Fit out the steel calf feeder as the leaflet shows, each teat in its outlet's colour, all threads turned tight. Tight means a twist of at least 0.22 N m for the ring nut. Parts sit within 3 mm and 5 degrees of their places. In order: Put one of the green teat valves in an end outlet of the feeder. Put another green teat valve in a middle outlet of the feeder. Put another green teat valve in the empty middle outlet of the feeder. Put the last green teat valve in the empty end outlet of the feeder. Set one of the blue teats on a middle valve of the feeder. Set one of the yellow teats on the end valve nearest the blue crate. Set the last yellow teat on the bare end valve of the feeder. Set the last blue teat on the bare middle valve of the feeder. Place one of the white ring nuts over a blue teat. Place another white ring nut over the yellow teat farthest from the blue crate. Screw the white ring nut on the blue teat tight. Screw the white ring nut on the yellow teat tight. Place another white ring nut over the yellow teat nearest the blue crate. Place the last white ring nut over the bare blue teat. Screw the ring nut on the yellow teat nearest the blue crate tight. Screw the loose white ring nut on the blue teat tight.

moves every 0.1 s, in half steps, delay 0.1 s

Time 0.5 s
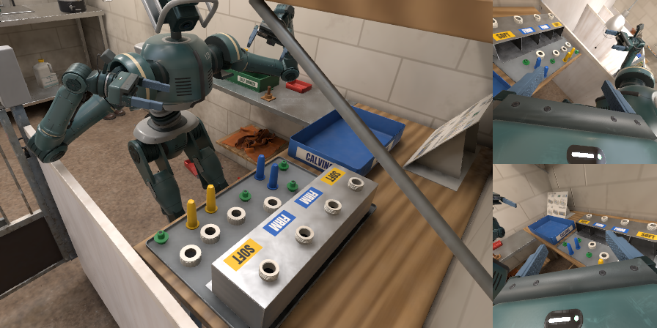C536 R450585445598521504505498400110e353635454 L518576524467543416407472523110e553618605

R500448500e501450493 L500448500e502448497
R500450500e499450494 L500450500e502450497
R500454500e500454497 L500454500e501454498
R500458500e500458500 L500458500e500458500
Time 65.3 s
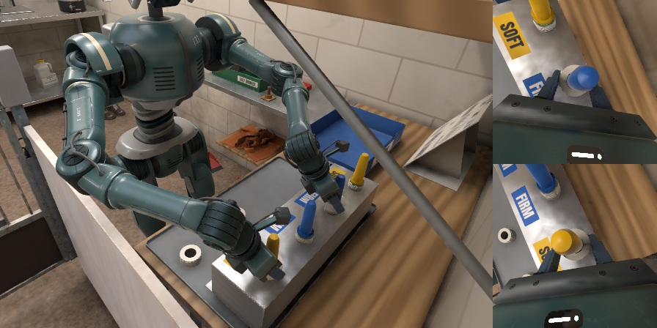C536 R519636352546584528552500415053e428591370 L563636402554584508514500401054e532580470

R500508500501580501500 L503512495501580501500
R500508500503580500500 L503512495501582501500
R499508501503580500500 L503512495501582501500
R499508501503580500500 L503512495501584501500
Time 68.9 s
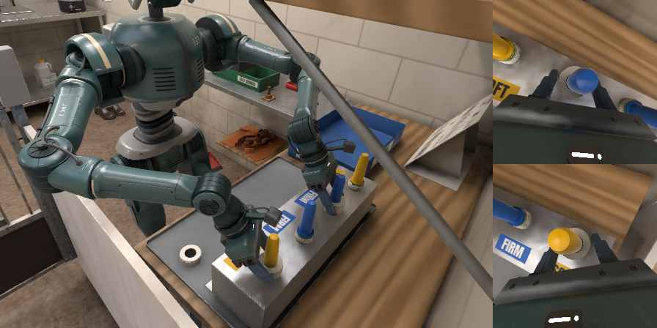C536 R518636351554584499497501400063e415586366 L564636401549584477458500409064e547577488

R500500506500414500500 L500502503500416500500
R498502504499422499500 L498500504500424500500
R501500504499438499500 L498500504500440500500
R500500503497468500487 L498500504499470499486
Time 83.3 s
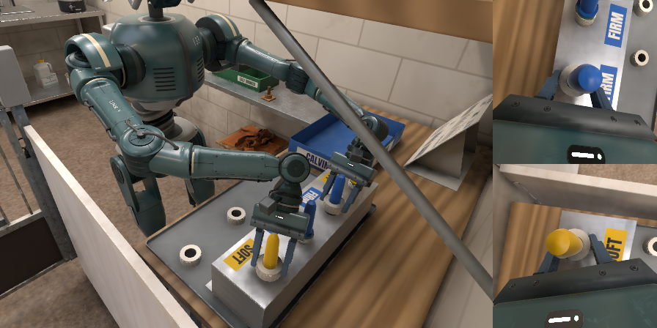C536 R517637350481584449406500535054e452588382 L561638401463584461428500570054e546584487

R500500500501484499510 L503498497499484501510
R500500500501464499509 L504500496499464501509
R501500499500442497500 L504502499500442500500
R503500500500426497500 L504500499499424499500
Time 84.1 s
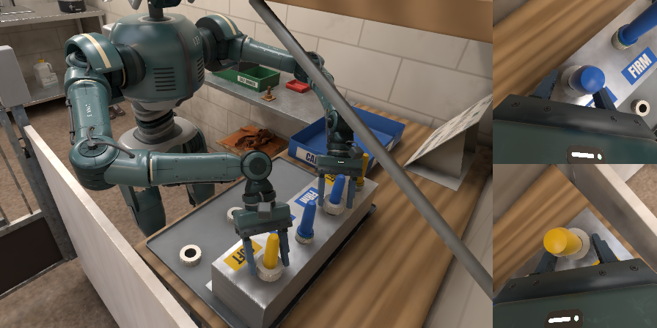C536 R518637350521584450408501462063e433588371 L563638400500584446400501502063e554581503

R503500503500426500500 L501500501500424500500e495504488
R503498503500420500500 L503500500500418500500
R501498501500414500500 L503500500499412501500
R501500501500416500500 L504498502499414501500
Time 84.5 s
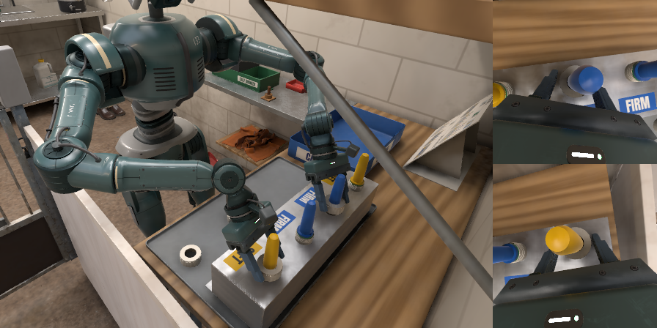C536 R518637350545584470444501417063e420587367 L563638400529584454415500447063e553580500

R501500501499418499500 L503500503500418500500
R501500501497418500500 L503500503500418500500
R501500501499418501500 L500500503499418499500
R501502504500416500500 L501500504499416499500
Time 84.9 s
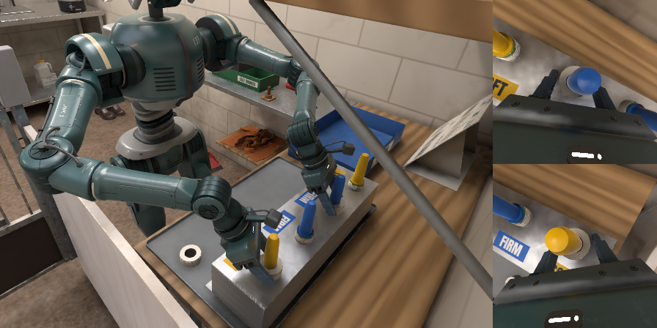C536 R518637351554584501501500400063e415587366 L564638401550584480462500408063e547580487

R500500506500414500500 L500502506499414501500
R500500506499424499500 L498500504499426501500
R501498504499446499487 L497500503500448500487
R500500503499480499500 L499500501501480499500
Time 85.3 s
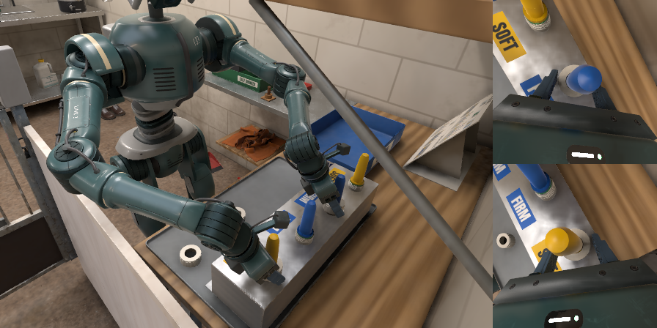C536 R519638352545584531555501416062e425588368 L564638401553584510518500402062e534582472

R500500500500516500500 L500500500500516500500
R499502499499548501500 L503500497500552500500
R500502497499574501500 L503500495500576500500
R499502499501582501494 L503500495500584500494
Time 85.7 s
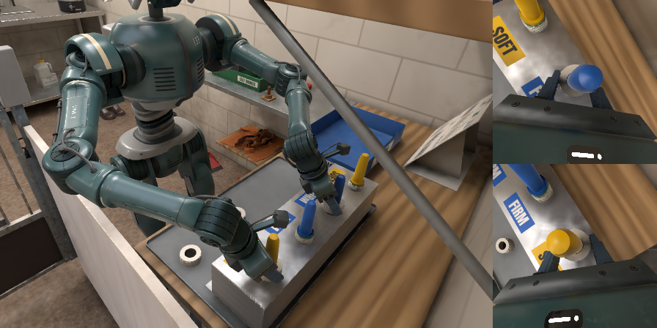C536 R519637351550584521539500408054e423588368 L563638401554584500499501400054e536582473

R499500499501580499500 L503500495500582500500
R497502500503580500500 L503500495500582500500
R497500500503582500500e496506501 L503500495500584500500
R497500500503584500500 L503500495500586500500
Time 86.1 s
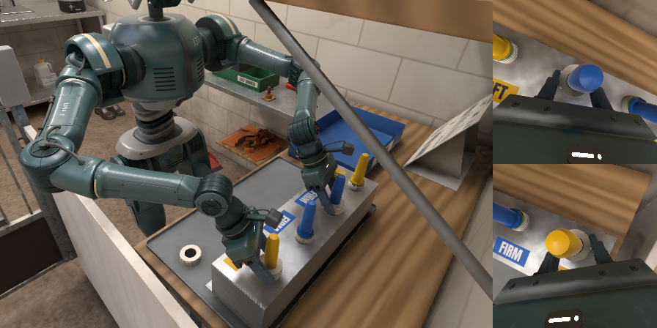C536 R519637350553584489480500402053e415586366 L563638401544584469443500418053e548581489

R496500501503588500500 L503500495500590500500
R496502501503586500500e546498510 L502500496500586500500e518494545
R496500501501582499500 L502500496499582499500
R496500501501576499500 L502500496499578499500e505502514
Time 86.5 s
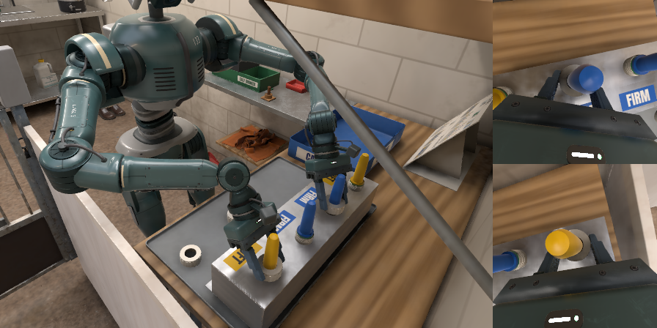C536 R518637349536584459425499434053e422587367 L562638400516585449405499468053e553580502

R496500501503574497500 L502500496499574499500
R496500501503576497500 L500500497499574499500
R496500501503576497500 L500500497499576499500
R496500501501580499500 L501500499500580500500
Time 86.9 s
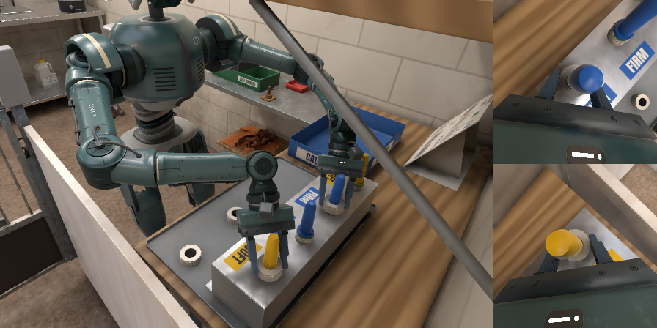C536 R518637349509584446402500483053e436588372 L562638400488585448403500523053e553582502

R496500501501578499500 L501500499499576501500
R497500503500560497500 L501498499499560501500
R497500503500530497510 L501498499499530501510
R500500503500496497500 L503498497499494501500
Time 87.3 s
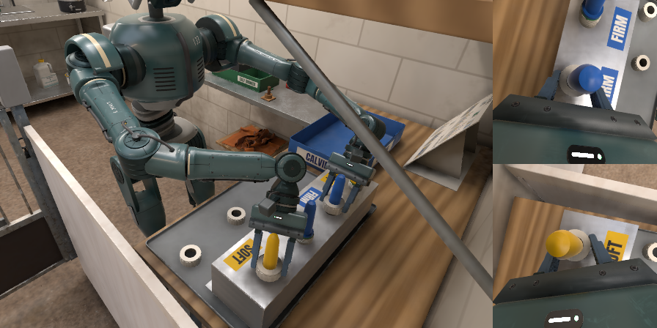C536 R517637349483584448405500530053e450588381 L561638400464584460425500566054e547584490

R501500501500462497500 L503500497500462500500
R501500499500436500500 L504502499499434499500
R503500500500422500500 L503500500499422499500
R504500502499422499500 L503498500499422501500
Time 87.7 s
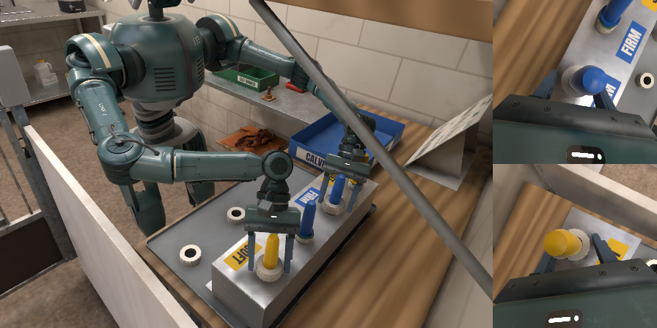C536 R517638350501584446400500498063e443589376 L562638400480584450407501538063e551584497

R503500500500426500500 L504498499499424501500
R503500500500428500500 L504500499499424501500
R504500502500426500500e436488476 L503500500499426501500e499486493
R503500503500422500500 L501500501499422501500
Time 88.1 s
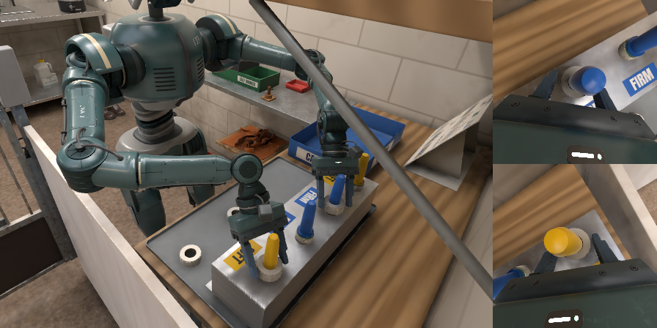C536 R518638350530584455417500445063e428588369 L563638400510584447401500483063e554579503

R503498503500418500500 L503500500500416500500
R501500501500414500500 L504498502500412500500
R501500501500416500500 L503500503500414500500
R501500501500418500500 L503500503497416500500
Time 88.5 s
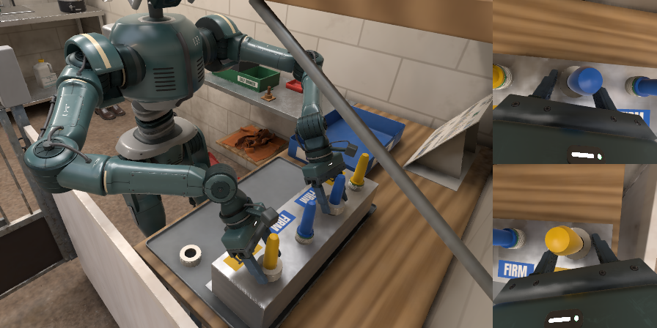C536 R518638350550584481463500407063e417586366 L563638400538584462429500430063e551578496

R503500503499420499500 L501500501497418500500
R501500504499418499500 L500500503500418500500
R501502504500414500500 L498500504500414500500
R500502503500416500500 L498500504500416500500
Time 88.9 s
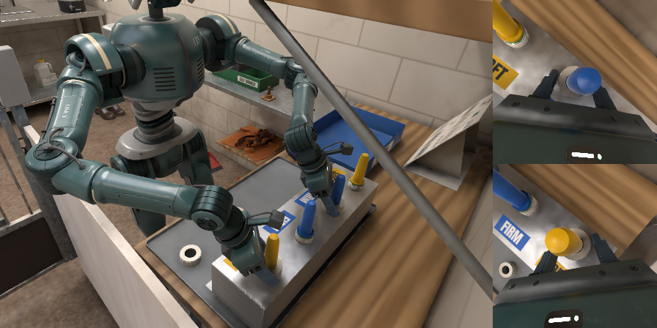C536 R519638351553584513522501402063e417587366 L564638401553584491483500402063e543579482

R500500506499432499500 L498502504500434500500
R498498504499456499487 L498502504500460500487
R499500501499494501500 L500500503500496500500
R501500499499530501500 L501498499500530500500
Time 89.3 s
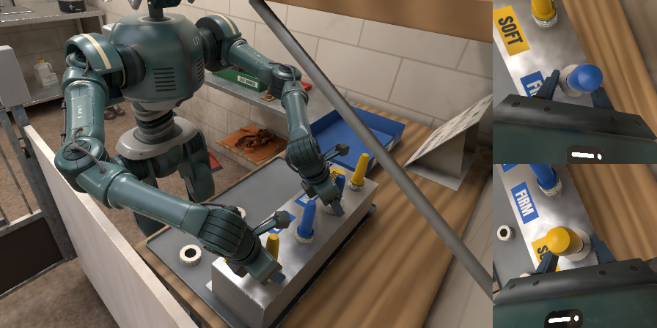C536 R519638352543584533560501420055e428588369 L563638402553584513523501403055e531581469

R501500499500560500493 L503500495500562500493
R500500497500578500500 L503500495500580500500
R499500499500582500500 L503500495500584500500
R499500499500580500500 L503500495500580500500
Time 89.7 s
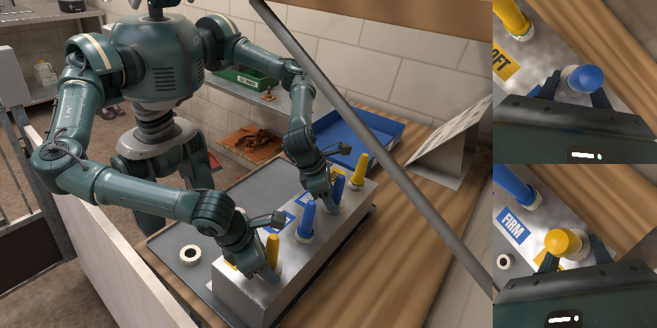C536 R519638351553584510518500402054e419588367 L563638401553584488478500403054e541580479

R497500500501580499500e487500498 L503500495500582500500
R497500500501582499500 L503500495500584500500
R497500500503584500500 L502500496500586500500
R497500500503588500500 L502500496500590500500e523494557
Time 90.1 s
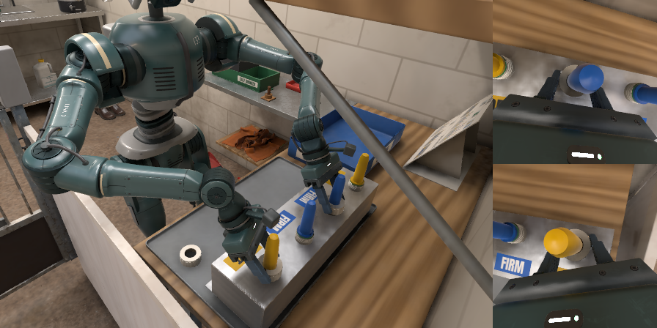C536 R519638350549584477459500409054e416587366 L563638401536584460426500433054e550579494

R497500500503584500500 L502500496500586500500e515488535
R496500501503580500500 L502500496500580500500
R496500501503576500500 L503500497500574500500
R496500501503576500500 L501500499500574500500
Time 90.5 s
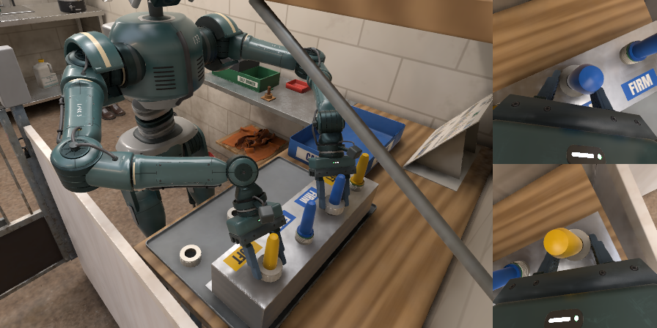C536 R518638349528584453414500449054e426587369 L562638400506584447401500488054e554578503

R496500501501576499500 L501500499500574500500
R496500501501578499500 L501500499500578500500
R496500501501582499500 L501500499500582500500
R496500501501570499500 L500498500499570501500
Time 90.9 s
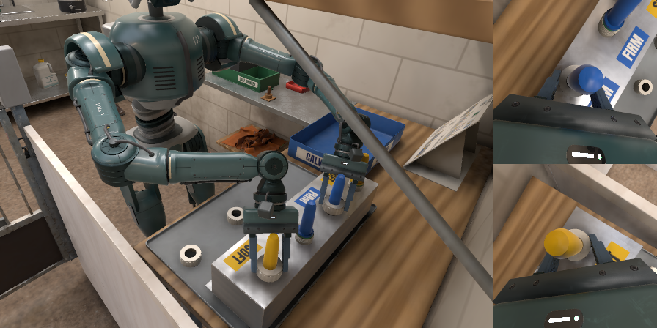C536 R517638349498584445400500503054e441589375 L562638400477585452410500543054e552583499

R497500503501552499500 L501498499499550501500
R499500501500530497500 L501498499499528501500
hold
R499500501500504497500
